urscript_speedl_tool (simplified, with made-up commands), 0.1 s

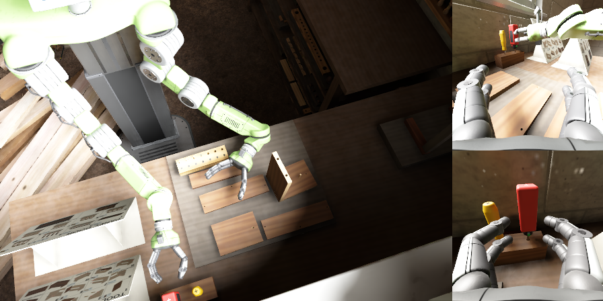R -210 1223 60, 16 17 -97, -99 0 -17, 56, tips 19 -36 147, 18 35 146, -18 36 146, -18 -36 146. L -32 1278 386, -56 4 -83, -83 2 56, 126, tips 18 74 147, 18 -73 147, -18 -74 147, -18 74 146. Base. Camera 2208, -2 92 38, 100 2 0

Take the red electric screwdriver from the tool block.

right: speedl(in_tool([0.006, -0.003, 0.040, -0.09, -0.01, 0.00]), a=5)
right: rq_move(142)
right: set_thumb([0.000, 0.000, 0.000])
right: set_index([0.000, 0.000, 0.000])
right: set_middle([0.000, 0.000, 0.000])
right: set_ring([0.000, 0.000, 0.000])
left: speedl(in_tool([0.000, 0.000, 0.000, 0.00, 0.00, 0.00]), a=5)
left: rq_move(0)
left: set_thumb([0.000, 0.000, 0.000])
left: set_index([0.000, 0.000, 0.000])
left: set_middle([0.000, 0.000, 0.000])
left: set_ring([0.000, 0.000, 0.000])
set_base([0.000, 0.000, 0.00])
